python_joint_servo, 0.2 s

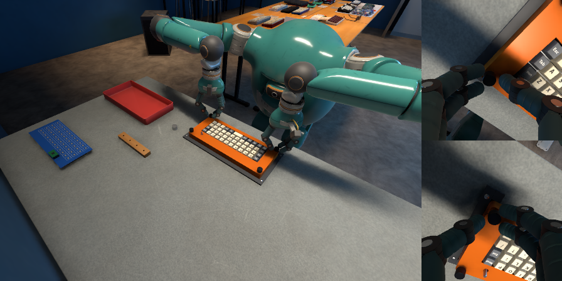R joints 119 71 -70 128 102 -91 -37, 408 -140 48, 1 0 -100, -53 85 -1, 15, tips 0 -16 145, 12 16 147, -12 15 147. L joints 126 71 -78 128 -76 86 34, 405 135 47, -1 0 -100, 65 -76 -1, 15, tips 0 17 146, 12 -16 147, -12 -16 146. Torso joints 316. Base. Camera 887 257 501, -56 -46 -69, -64 76 1
right.servo_j([2.084, 1.236, -1.228, 2.230, 1.781, -1.582, -0.651])
right.gripper.move(0.015)
right.move_thumb(0.000, -0.016, 0.145)
right.move_index(0.012, 0.016, 0.147)
right.move_middle(-0.012, 0.015, 0.147)
left.servo_j([2.198, 1.239, -1.369, 2.227, -1.324, 1.503, 0.601])
left.gripper.move(0.015)
left.move_thumb(0.000, 0.017, 0.146)
left.move_index(0.012, -0.016, 0.147)
left.move_middle(-0.012, -0.016, 0.146)
torso.move(0.316)
base.move(0.000, 0.000, 0.000)

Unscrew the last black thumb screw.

right.servo_j([2.102, 1.239, -1.253, 2.232, 1.788, -1.571, -0.147])
right.gripper.move(0.016)
right.move_middle(-0.012, 0.016, 0.147)
left.servo_j([2.157, 1.233, -1.317, 2.234, -1.336, 1.528, 0.110])
left.gripper.move(0.016)
left.move_thumb(0.000, 0.016, 0.145)
left.move_index(0.012, -0.016, 0.146)
